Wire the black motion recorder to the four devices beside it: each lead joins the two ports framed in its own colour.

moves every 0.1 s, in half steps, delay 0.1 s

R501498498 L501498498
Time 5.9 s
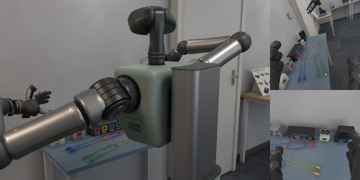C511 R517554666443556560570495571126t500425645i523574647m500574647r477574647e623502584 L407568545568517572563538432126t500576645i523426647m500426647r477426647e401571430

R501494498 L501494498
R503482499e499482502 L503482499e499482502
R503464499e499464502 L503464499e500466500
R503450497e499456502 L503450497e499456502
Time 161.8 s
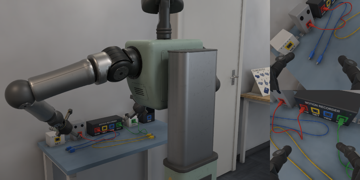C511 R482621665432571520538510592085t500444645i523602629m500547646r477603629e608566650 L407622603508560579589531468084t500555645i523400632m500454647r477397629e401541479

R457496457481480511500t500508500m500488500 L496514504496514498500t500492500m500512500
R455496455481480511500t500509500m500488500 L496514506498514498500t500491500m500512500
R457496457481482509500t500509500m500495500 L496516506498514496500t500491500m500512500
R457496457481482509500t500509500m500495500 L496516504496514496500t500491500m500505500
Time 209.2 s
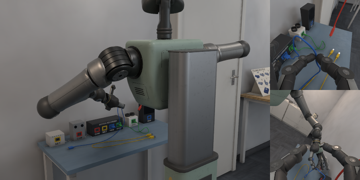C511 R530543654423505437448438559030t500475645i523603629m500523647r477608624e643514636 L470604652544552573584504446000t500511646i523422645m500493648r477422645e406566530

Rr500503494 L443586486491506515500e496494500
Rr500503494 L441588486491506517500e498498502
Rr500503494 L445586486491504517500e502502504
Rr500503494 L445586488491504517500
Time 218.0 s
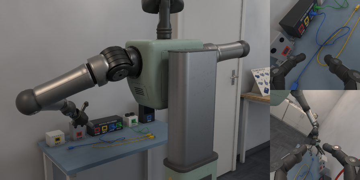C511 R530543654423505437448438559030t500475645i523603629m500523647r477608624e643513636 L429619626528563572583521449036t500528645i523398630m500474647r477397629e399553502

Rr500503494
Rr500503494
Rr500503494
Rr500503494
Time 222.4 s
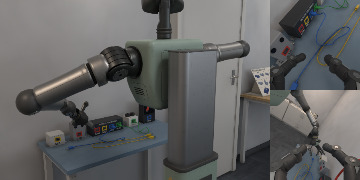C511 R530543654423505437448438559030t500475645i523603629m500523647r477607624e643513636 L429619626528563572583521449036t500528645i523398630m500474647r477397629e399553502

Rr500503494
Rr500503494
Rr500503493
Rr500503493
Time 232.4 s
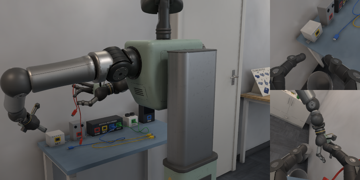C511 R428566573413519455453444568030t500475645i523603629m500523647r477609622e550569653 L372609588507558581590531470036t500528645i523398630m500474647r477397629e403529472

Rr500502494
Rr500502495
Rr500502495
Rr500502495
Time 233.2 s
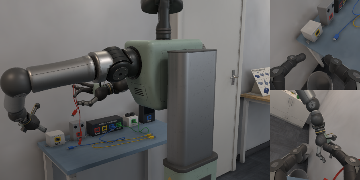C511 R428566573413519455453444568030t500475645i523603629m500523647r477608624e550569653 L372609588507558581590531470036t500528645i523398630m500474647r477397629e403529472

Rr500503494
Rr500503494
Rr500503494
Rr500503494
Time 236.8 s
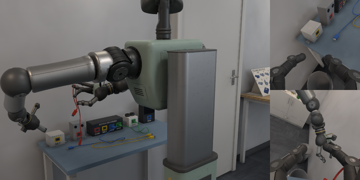C511 R428566573413519455453444568030t500475645i523603629m500523647r477608624e550569653 L372609588507558581590531470036t500528645i523398630m500474647r477397629e403529472

Rr500503494
Rr500503494
Rr500503494
Rr500503494
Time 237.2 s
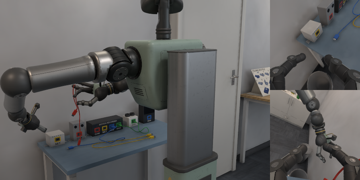C511 R428566573413519455453444568030t500475645i523603629m500523647r477608624e550569653 L372609588507558581590531470036t500528645i523398630m500474647r477397629e403529472

Rr500503494
Rr500503494
Rr500503494
Rr500503494
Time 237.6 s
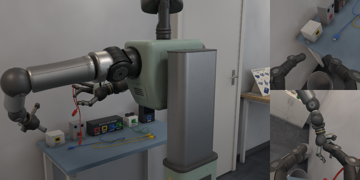C511 R428566573413519455453444568030t500475645i523603629m500523647r477608624e550569653 L372609588507558581590531470036t500528645i523398630m500474647r477397629e403529472

Rr500503494
Rr500503494
Rr500503494
Rr500503494
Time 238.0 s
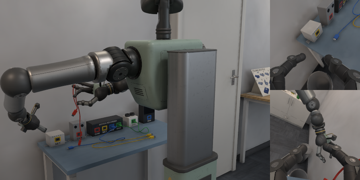C511 R428566573413519455453444568030t500475645i523603629m500523647r477608624e550569653 L372609588507558581590531470036t500528645i523398630m500474647r477397629e403529472

Rr500503494
Rr500503494
Rr500503494
Rr500503494
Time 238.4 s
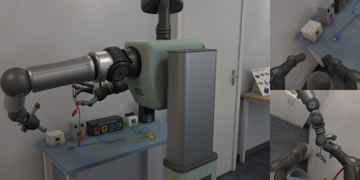C511 R428566573413519455453444568030t500475645i523603629m500523647r477608624e550569653 L372609588507558581590531470036t500528645i523398630m500474647r477397629e403529472

Rr500503494
Rr500503494
Rr500503494
Rr500503494
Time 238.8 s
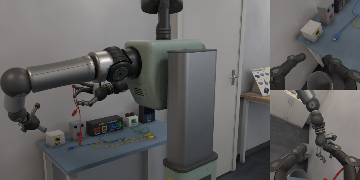C511 R428566573413519455453444568030t500475645i523603629m500523647r477608624e550569653 L372609588507558581590531470036t500528645i523398630m500474647r477397629e403529472

Rr500503494
Rr500503494
Rr500503494
Rr500503494
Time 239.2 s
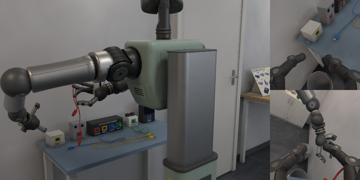C511 R428566573413519455453444568030t500475645i523603629m500523647r477608624e550569653 L372609588507558581590531470036t500528645i523398630m500474647r477397629e403529472

Rr500503494
Rr500503494
Rr500503494
Rr500503494
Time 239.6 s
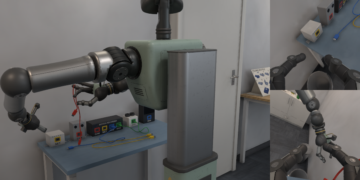C511 R428566573413519455453444568030t500475645i523603629m500523647r477608624e550569653 L372609588507558581590531470036t500528645i523398630m500474647r477397629e403529472

Rr500503494
Rr500503494
Rr500502495
Rr500502495
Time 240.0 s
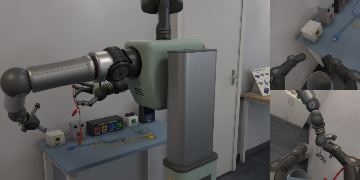C511 R428566573413519455453444568030t500475645i523603629m500523647r477608624e550569653 L372609588507558581590531470036t500528645i523398630m500474647r477397629e403529472

Rr500503494
Rr500503494
Rr500503494
Rr500503494
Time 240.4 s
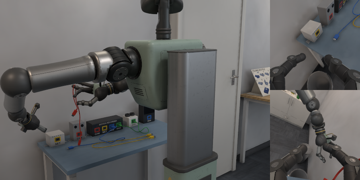C511 R428566573413519455453444568030t500475645i523603629m500523647r477607624e550569653 L372609588507558581590531470036t500528645i523398630m500474647r477397629e403529472

Rr500503494
Rr500503493
Rr500504493
Rr500504493
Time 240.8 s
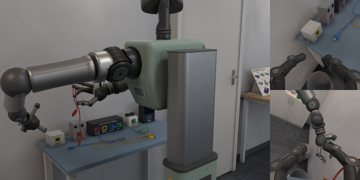C511 R428566573413519455453444568030t500475645i523603629m500523647r477608624e550569653 L372609588507558581590531470036t500528645i523398630m500474647r477397629e403529472

Rr500503493
Rr500503494
Rr500503494
Rr500503494
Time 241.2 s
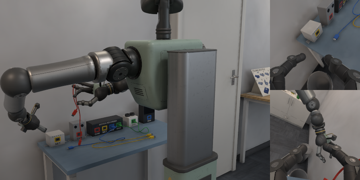C511 R428566573413519455453444568030t500475645i523603629m500523647r477608624e550569653 L372609588507558581590531470036t500528645i523398630m500474647r477397629e403529472

Rr500503494
R504504500500502498500r500503494
R504512500r500503494
R506524502r500503494
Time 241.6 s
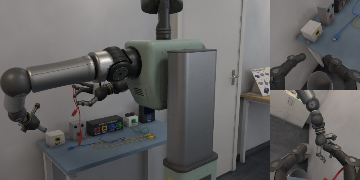C511 R428567573413520456453444568030t500475645i523603629m500523647r477608624e550570652 L372609588507558581590531470036t500528645i523398630m500474647r477397629e403529472

R508534505500502498500r500499500
R510542507r500496504e519514493
R511550511498502498500r500495504e523514494
R515552515498504496500e529516494
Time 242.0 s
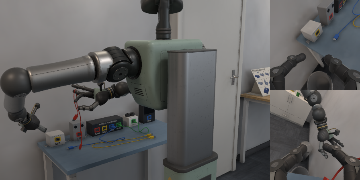C511 R429575574412521457453445569030t500475645i523603629m500523647r477603628e554573651 L372609588507558581590531470036t500528645i523398630m500474647r477397629e403529472

R521550518498504496500e533516494
R525544520498504496500e536512499
R528542524498504496500r500503498e538508501
R532538526496504496500r500502498e542504503
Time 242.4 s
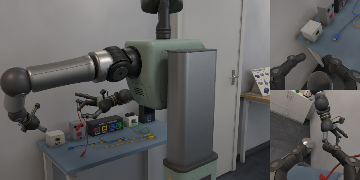C511 R433586579412523459453448571030t500475645i523603629m500523647r477598633e562576650 L372609588507558581590531470036t500528645i523398630m500474647r477397629e403529472

R534536527496504496500r500504496e542502503
R536534527498504496500
R538534527498504496500
R540532523498504496500
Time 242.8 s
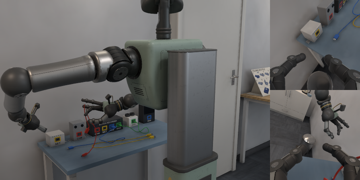C511 R440594585412526461453451574030t500475645i523603629m500523647r477602630e572576651 L372609588507558581590531470036t500528645i523398630m500474647r477397629e403529472

R541530519498506496500
R543530513496506494500
R543530509496506494500
R546532505497506492500
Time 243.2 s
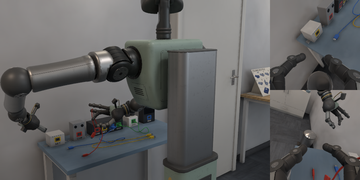C511 R449601589411529464454455577030t500475645i523603629m500523647r477602629e582577650 L372609588507558581590531470036t500528645i523398630m500474647r477397629e403529472

R544530501495508492500
R542530495495510490500e533500492
R543530493495510490500e529502492
R541530493495510490500
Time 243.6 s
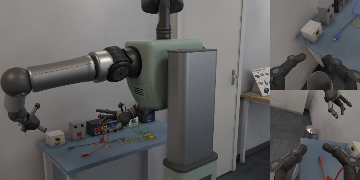C511 R458608589411534469456461581030t500475645i523603629m500523647r477602629e590577648 L372609588507558581590531470036t500528645i523398630m500474647r477397629e403529472

R539532493493512487500
R536530497493512485500
R534530499493514483500
R530530504491516481500
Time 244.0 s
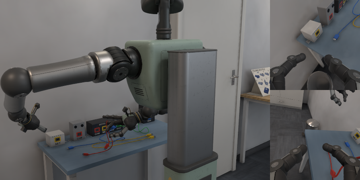C511 R465615588412541474460469586030t500475645i523603629m500523647r477602629e596578645 L372609588507558581590531470036t500528645i523398630m500474647r477397629e403529472

R525530510489518481500
R523528516489518481500
R521528518490518479500
R518528523490520477500
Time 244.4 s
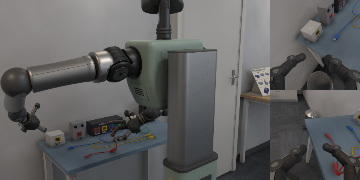C511 R471622591416552482468481593030t500475645i523603629m500523647r477602629e598579643 L372609588507558581590531470036t500528645i523398630m500474647r477397629e403529472

R516530525490520477500
R514530527492520477500
R514528527492518479500e485492513
R514526523491514483500
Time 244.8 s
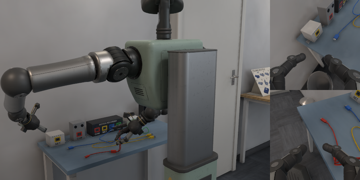C511 R474629596424564490481493598030t500475645i523603629m500523647r477602629e596578645 L372609588507558581590531470036t500528645i523398630m500474647r477397629e403529472

R513524519493512485500
R509516513495510490500
R506508506496506494500
hold
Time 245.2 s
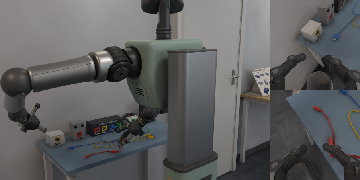C511 R476634600429570492489500599030t500475645i523603629m500523647r477602629e595577646 L372609588507558581590531470036t500528645i523398630m500474647r477397629e403529472

hold
hold
R504498502
R506500504498498498500
R507500511494498496500
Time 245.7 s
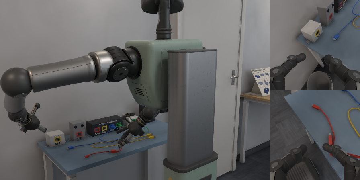C511 R476634601430571492489500599030t500475645i523603629m500523647r477602629e595577646 L372609588507558581590531470036t500528645i523398630m500474647r477397629e403529472

R509500517490498493500 L502498500
R510502523489498491500
R512502525487498491500
R512504525487498491500
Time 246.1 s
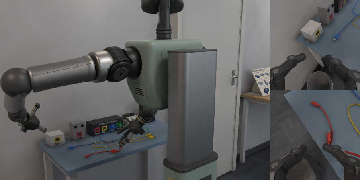C511 R477635605434574486488508599030t500475645i523603629m500523647r477602629e595573650 L372609588507558581590531470036t500528645i523398630m500474647r477397629e403529472

R514506523487498489500
R514508523487498489500
R515510519487498491500
R513510515489500491500
